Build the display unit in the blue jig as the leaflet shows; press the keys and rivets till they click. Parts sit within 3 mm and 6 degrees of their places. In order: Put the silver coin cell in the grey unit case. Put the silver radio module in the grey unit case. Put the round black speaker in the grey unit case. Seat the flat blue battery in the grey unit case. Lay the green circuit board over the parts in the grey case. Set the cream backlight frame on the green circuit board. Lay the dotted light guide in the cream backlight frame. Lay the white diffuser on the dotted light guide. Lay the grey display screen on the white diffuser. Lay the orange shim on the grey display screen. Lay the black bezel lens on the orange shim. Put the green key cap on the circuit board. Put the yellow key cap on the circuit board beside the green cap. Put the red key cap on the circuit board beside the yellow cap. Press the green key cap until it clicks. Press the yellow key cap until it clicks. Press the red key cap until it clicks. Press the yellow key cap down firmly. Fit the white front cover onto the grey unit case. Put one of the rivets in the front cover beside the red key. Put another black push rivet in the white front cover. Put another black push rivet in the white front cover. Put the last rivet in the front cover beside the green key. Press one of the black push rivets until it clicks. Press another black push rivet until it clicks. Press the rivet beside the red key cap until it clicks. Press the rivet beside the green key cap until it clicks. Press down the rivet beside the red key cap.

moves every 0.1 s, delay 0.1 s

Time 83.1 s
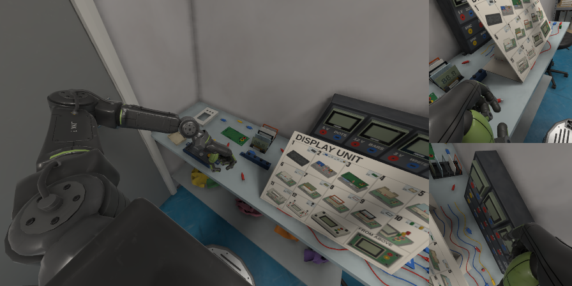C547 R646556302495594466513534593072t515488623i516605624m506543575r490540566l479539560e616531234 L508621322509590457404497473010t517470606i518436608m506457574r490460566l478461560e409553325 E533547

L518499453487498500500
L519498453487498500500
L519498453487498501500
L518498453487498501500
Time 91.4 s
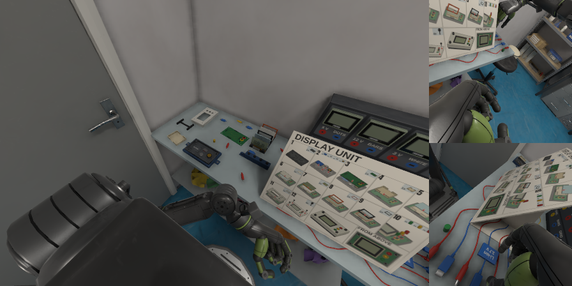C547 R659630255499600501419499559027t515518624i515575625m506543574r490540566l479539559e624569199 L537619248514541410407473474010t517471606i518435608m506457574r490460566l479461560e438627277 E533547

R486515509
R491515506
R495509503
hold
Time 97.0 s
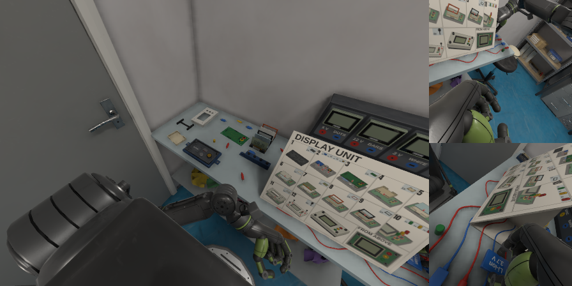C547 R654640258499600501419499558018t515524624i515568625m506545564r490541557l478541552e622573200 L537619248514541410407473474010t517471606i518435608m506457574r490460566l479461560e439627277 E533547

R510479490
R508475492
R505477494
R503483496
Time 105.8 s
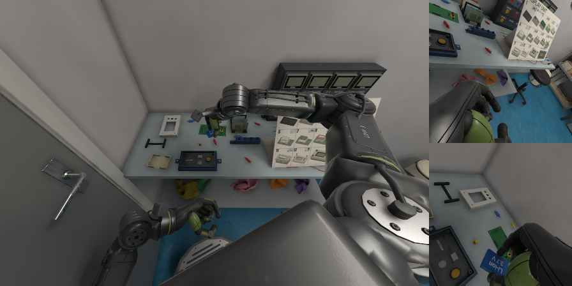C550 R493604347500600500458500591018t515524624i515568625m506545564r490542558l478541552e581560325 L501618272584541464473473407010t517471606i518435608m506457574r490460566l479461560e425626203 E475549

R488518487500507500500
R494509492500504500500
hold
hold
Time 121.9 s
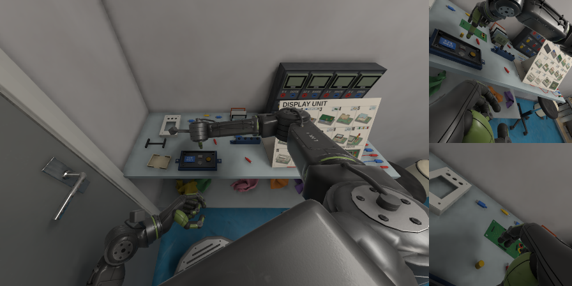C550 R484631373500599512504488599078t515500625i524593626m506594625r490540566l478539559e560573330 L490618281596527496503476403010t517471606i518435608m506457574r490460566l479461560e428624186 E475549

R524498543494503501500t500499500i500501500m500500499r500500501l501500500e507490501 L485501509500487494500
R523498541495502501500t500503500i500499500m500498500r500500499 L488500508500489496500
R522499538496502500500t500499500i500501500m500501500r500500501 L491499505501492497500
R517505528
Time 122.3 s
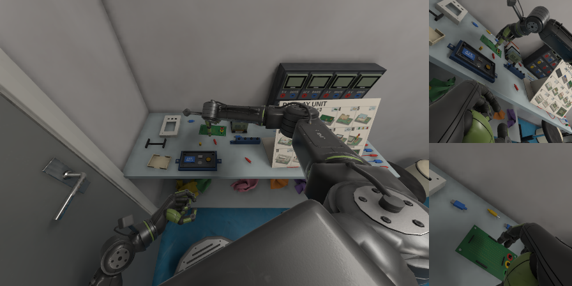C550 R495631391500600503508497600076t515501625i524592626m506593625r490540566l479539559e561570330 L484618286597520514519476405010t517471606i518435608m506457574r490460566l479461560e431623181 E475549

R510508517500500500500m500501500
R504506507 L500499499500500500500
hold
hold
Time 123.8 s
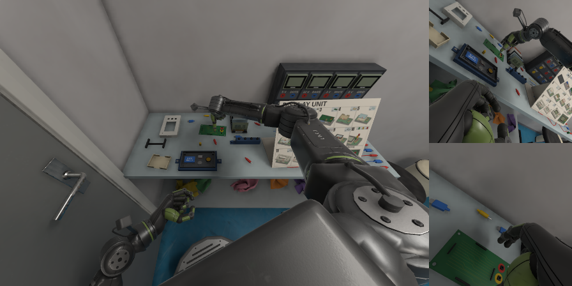C550 R498636398500600502509498600078t515500625i524593626m506594625r490540567l479539559e560572330 L483618286597519516520476405010t517471606i518435608m506457574r490460566l479461560e432623181 E475549

R500519498
R500516499500500500500
R500513498
R499508498
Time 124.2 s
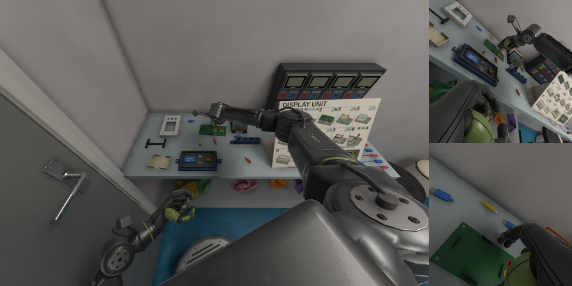C550 R498644398500600501509499600078t515500625i524593626m506594625r490540567l479539559e558576329 L483618286597519516520476405010t517471606i518435608m506457574r490460566l479461560e432623181 E475549

R500503499
hold
hold
hold
R500500499t500504500i500496500m500495500
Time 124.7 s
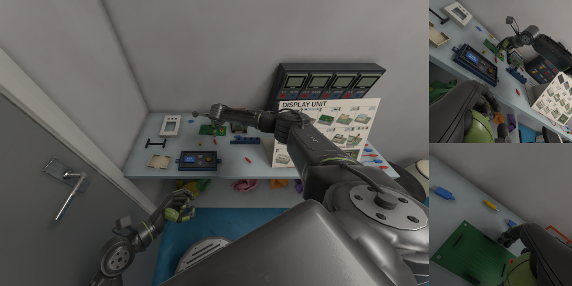C549 R498644398500600501509499600078t515500625i524593626m506593625r490540567l479539559e558576329 L483618286597519516520476405010t517471606i518435608m506457574r490460566l479461560e432623181 E475549

hold
Ri500496500m500495500
Rt500504500i500496500m500495500
Rt500505500i500496500m500495500
Rt501500500i500496500m500495500
Rt500499500i500496500m500501500
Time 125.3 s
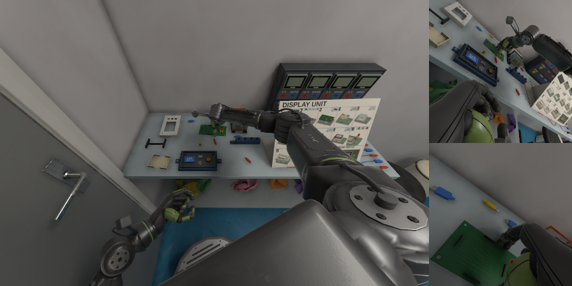C549 R498644398500600501509499600070t515502624i524587626m506587625r490540567l479539559e558576329 L483618286597519516520476405010t517471606i518435608m506457574r490460566l479461560e432623181 E475549

Ri500496500
Ri500495500m500502500
Ri500495500
Ri500495500
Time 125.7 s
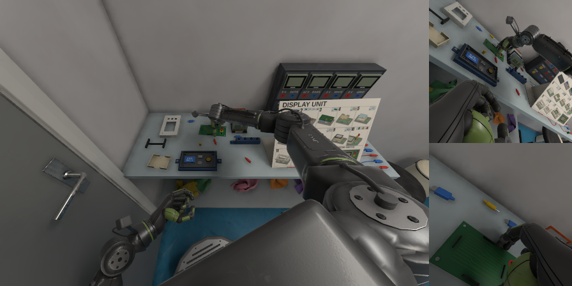C550 R498644398500600501509499600070t515501624i524583626m506588625r490540567l479539559e558576329 L483618286597519516520476405010t517471606i518435608m506457574r490460566l479461560e432623181 E475549

Rt501505501i500499500m500498500r500500499
Rt501510501i500498500m500496500r500500497l500500498
Rt501513501i499497500m500495500
Rr500500497l501500497
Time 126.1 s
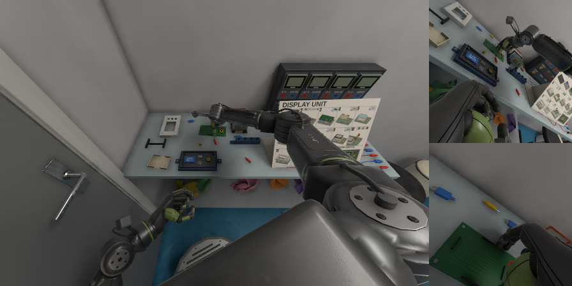C549 R498644398500600501509499600068t515501625i524581626m506586625r490540566l479539559e558576329 L483618286597519516520476405010t517471606i518435608m506457574r490460566l479461560e432623181 E475549

Rr500500497
R501500499r500500497l501501498
R501499499r500500497l500500498
R501498499r500500497l500500498
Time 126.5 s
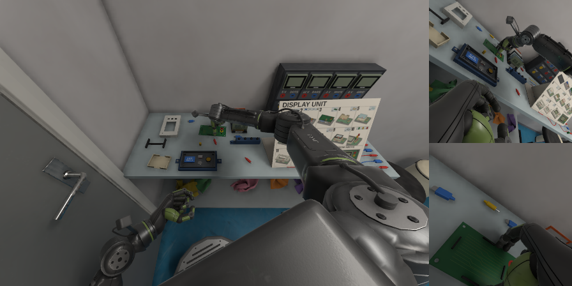C549 R498644398500600501509499600064t515505625i523582626m506585625r490540562l479540555e558576329 L483618286597519516520476405010t517471606i518435608m506457574r490460566l479461560e432623181 E475549

R500492499l500500498e502494502
R500485498r500501497l500501498e503492503
R500479498e505490502
R500479499
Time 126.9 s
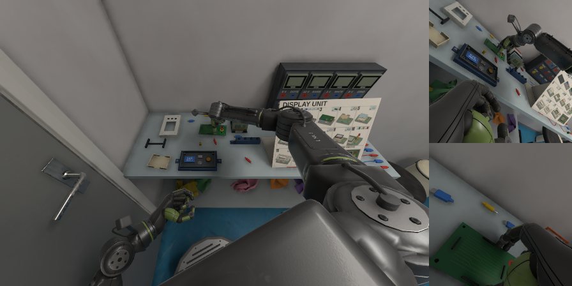C550 R498640398500600501509499600064t515505625i523582626m506585626r490540558l479540553e559573330 L483618286597519516520476405010t517471606i518435608m506457574r490460566l479461560e432623181 E475549

R500486500r499501498l500501498
R499494499
hold
Rr500502499 L500499499
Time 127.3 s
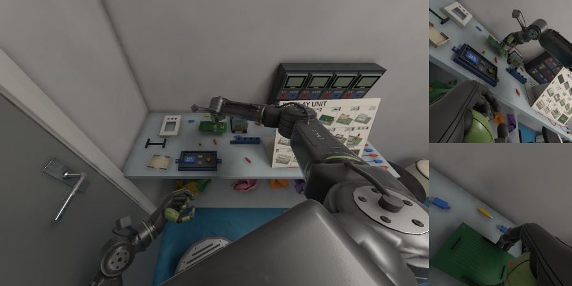C550 R498635398500600502509498600064t515505625i523582626m506585626r490541556l478541551e560571330 L483618286597519516520476405010t517471606i518435608m506457574r490460566l479461560e432623181 E475549

R500497498
R499488496
R497477491
R493470480500499500500
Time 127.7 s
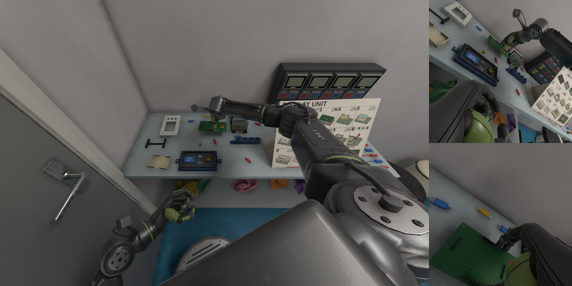C550 R498634397500600502509498600064t515505625i523582626m506585626r490543556l478541551e560571330 L483618286597519516520476405010t517471606i518435608m506457574r490460566l479461560e432623181 E475549

R490470468
R486481458499498501500
R483493451499497501500e506498499
R482499447499497500500e500501500
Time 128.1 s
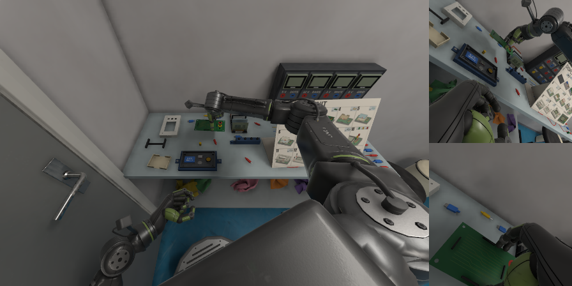C550 R493623382499600501506499600064t515505625i523582626m506585626r490543556l478541551e565567330 L483618286597519516520476405010t517471606i518435608m506457574r490460566l479461560e432623181 E475549

R483499447500497500500e497504500
R483500447499497500500e493506500
R483503449499497500500e489506501
R486513459e488511500
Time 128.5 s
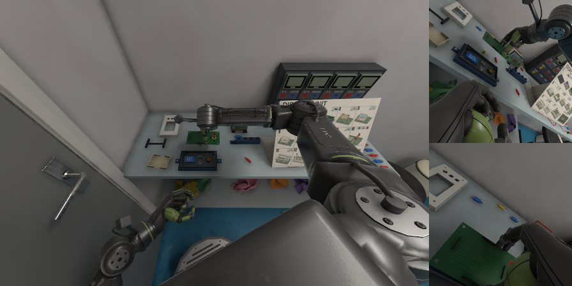C550 R486623359499600501502499600064t515505625i523582626m506585626r490543556l478541551e563569330 L483618286597519516520476405010t517471606i518435608m506457574r490460566l479461560e432623181 E475549

R490523470499499500500
R494525481
R497522489
R499513495
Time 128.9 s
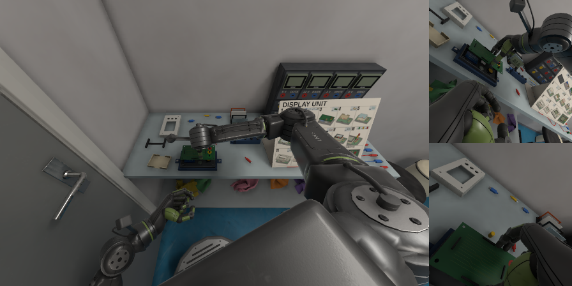C549 R482631348499600501501499600064t515505625i523582626m506585626r490543556l478541551e560574329 L483618286597519516520476405010t517471606i518435608m506457574r490460566l479461560e432623182 E475549

hold
R500499499
hold
hold
R500499498502499499500
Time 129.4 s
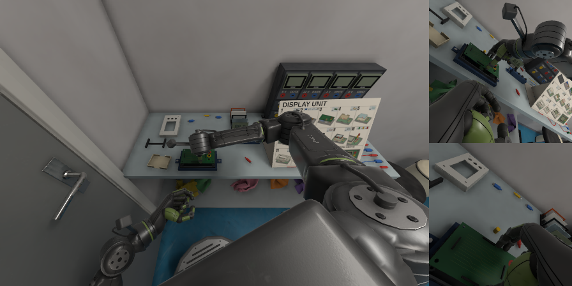C549 R482634347499600500500500600064t515505625i523582626m506585626r490543556l478541551e559576329 L483618286597519516520476405010t517471606i518435608m506457574r490460566l479461560e432623182 E475549

R501500497503499497500
R501501496503500497500
R500501496503500498500
R501503497
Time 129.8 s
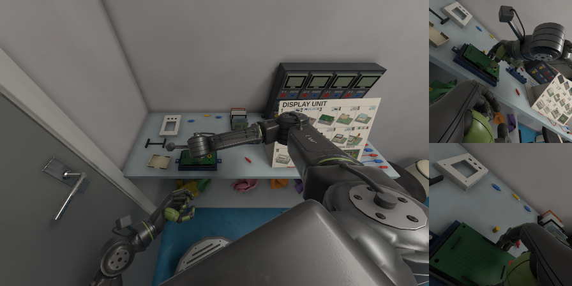C549 R482635346502600504500496600064t515505625i523582626m506585626r490543556l478541551e558577329 L483618286597519516520476405010t517471606i518435608m506457574r490460566l479461560e432623182 E475549

R500504499501500499500
R499502499
R498500498
R498499497
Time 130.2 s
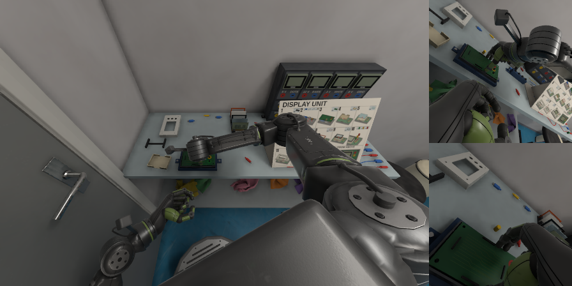C550 R482637346503600506500494600064t515505625i523582626m506585626r490543556l478541551e557578329 L483618286597519516520476405010t517471606i518435608m506457574r490460566l479461560e432623181 E475549

R498499497
R498499498499500500500
R499499499498500500500
R500500500497500500500
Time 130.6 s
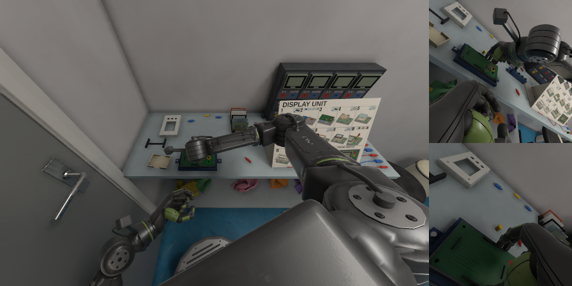C549 R481637345504600504500496600064t515505625i523582626m506585626r490543556l478541551e556578329 L483618286597519516520476405010t517471606i518435608m506457574r490460566l479461560e432623182 E475549

R500500500497500500500
R501500500
R501500501
R501500500
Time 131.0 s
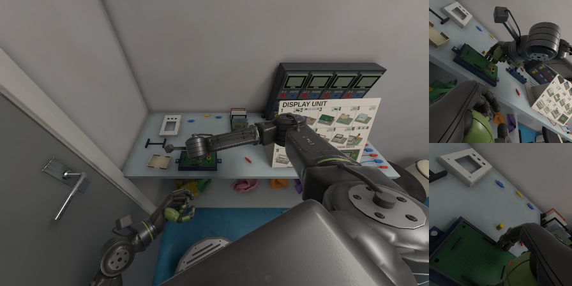C549 R481637346504600501500499600064t515505625i523582626m506585626r490543556l478541551e556578329 L483618286597519516520476405010t517471606i518435608m506457574r490460566l479461560e432623182 E475549

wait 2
Rt501507500i500497499m500498499r500500501l500500501
Rt500503500i500501500m500501500r500500503l501498502
Rt500500499i500506500m500504500r500498507l501498505
Rt500498499i500508500m500505500r500497508l501498507
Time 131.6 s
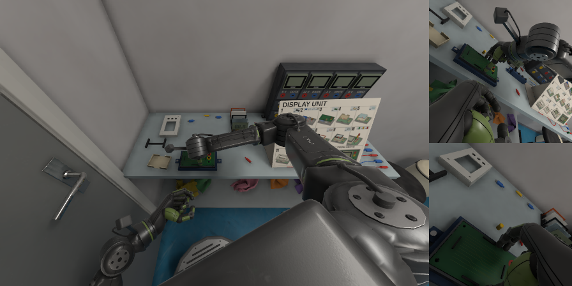C549 R482637345504600501500499600064t515505625i523583626m506586625r490543558l479540552e556578329 L483618286597519516520476405010t517471606i518435608m506457574r490460566l479461560e432623182 E475549

Rr500498506l500499506
Rt500498500r500498503
Rr500500502
Rl500500501
R500496499
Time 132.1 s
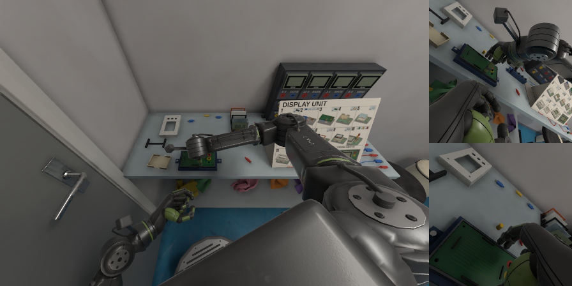C549 R482637346504600501500499600072t515503624i523590625m506590625r490540565l479539559e556578329 L483618286597519516520476405010t517471606i518435608m506457574r490460566l479461560e432623182 E475549

R500489499e501492503
R500482500
R500478499
R500481499
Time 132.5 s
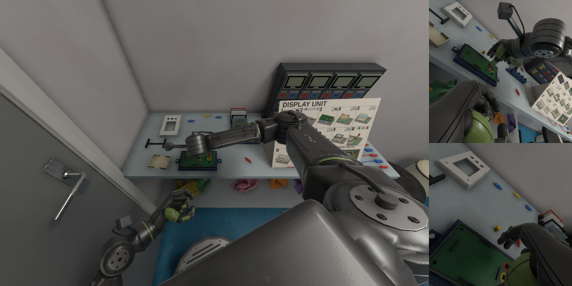C549 R482632346504600501500499600072t515503624i523590625m506590625r490540566l478539560e557575330 L483618286597519516520476405010t517471606i518435608m506457574r490460566l479461560e432623182 E475549

hold
R500497499
hold
hold
R489500498500501501500t500494500i500506500m500506500
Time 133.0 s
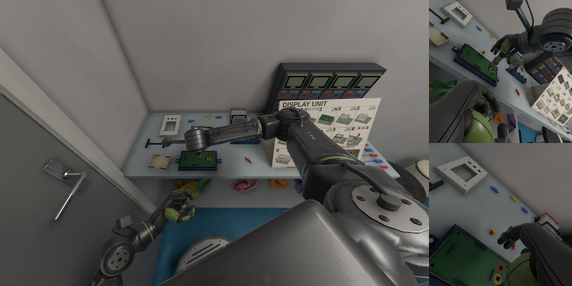C549 R482629346504600501500499600072t515503624i523590625m506590625r490540566l478539560e557574330 L483618286597519516520476405010t517471606i518435608m506457574r490460566l479461560e432623182 E475549

R476500497500502501500
R463501496500504501500
R454502495500505501500e451504498
R449502495500505501500e447502495
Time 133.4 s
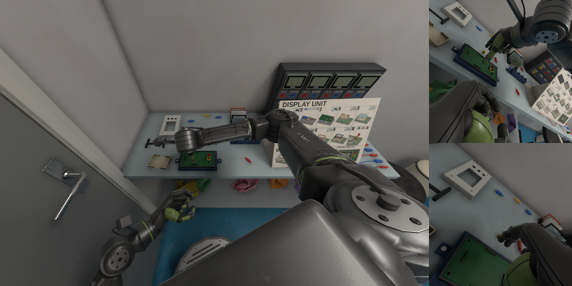C550 R469629344502600501504499600084t515497624i523596625m506596625r490540566l478539560e541576330 L483618286597519516520476405010t517471606i518435608m506457574r490460566l479461560e432623181 E475549

R449501495500505501500e446502491
R450501494500505501500
R454501495500505502500
R464504496 L501499499
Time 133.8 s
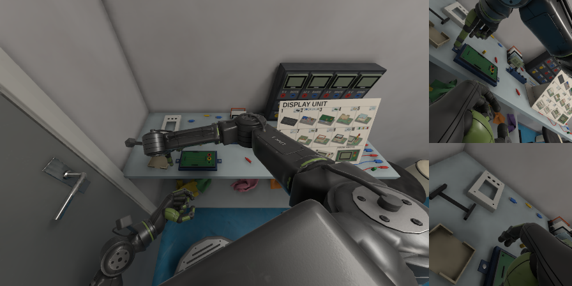C550 R450630342502600500511500599084t515497624i523596625m506596625r490540566l478539560e523577326 L483618286597519516520476405010t517471606i518435608m506457574r490460566l479461560e432623181 E475549

R477507497500501501500
R490505499
R498501500
hold
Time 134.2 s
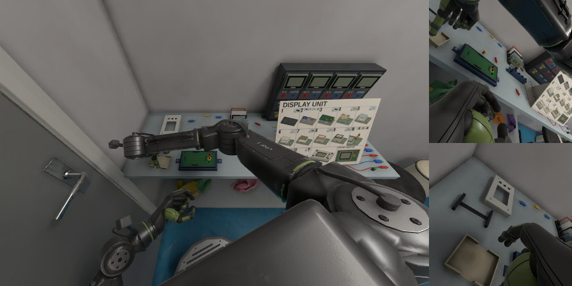C549 R438633341501600499514500599084t515497624i523596625m506596625r490540566l478539560e512578321 L483618286597519516520476405010t517471606i518435608m506457574r490460566l479461560e433623182 E475549

hold
hold
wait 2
R502499500
hold
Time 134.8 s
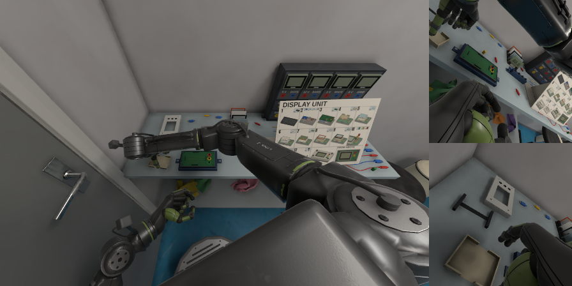C549 R438633341500600500514500599084t515497624i523596625m506596625r490540566l478539560e512578321 L483618286597519516520476405010t517471606i518435608m506457574r490460566l479461560e432623181 E475549

hold
hold
R501506499
R502513499501501500500
R502517500
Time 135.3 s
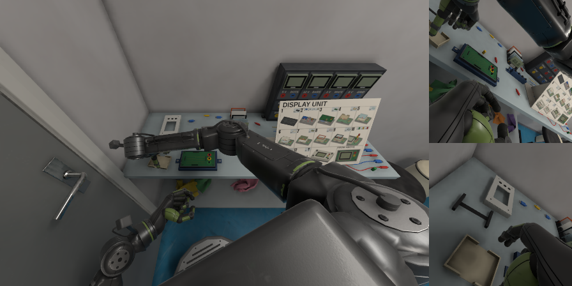C549 R438635341500600500514500599084t515497624i523596625m506596625r490540566l478539560e512580320 L483618286597519516520476405010t517471606i518435608m506457574r490460566l479461560e432623182 E475549

R502516500e499506497
R501513500e500503498
R501510500
hold
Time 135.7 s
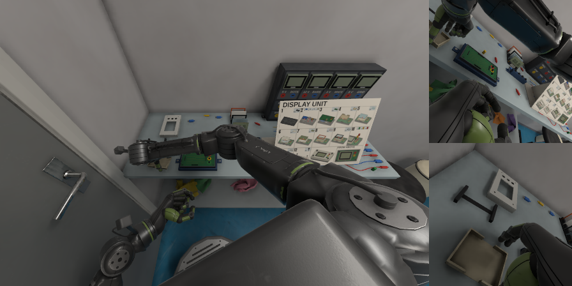C549 R439642342500600500515500599084t515497624i523596625m506596625r490540566l478539560e512582319 L483618286597519516520476405010t517471606i518435608m506457574r490460566l479461560e432623181 E475549

hold
Rt500506500i500495500m500495500
R501499500
Rm500495500
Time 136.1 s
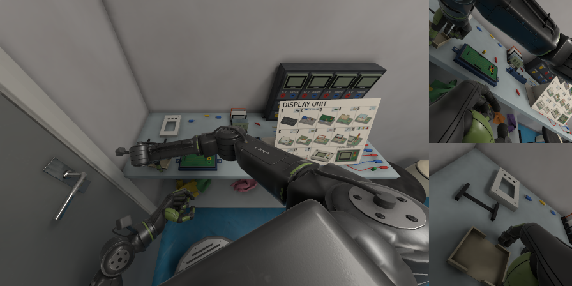C549 R439643342500600500515499599076t515502624i523592625m506592625r490540566l478539560e512582319 L483618286597519516520476405010t517471606i518435608m506457574r490460566l479461560e432623182 E475549

Rt500505500i500495500m500495500
Rt500505500i500495500m500495500
Rt500505500i500495500m500495500
Rt500505500i500495500m500495500
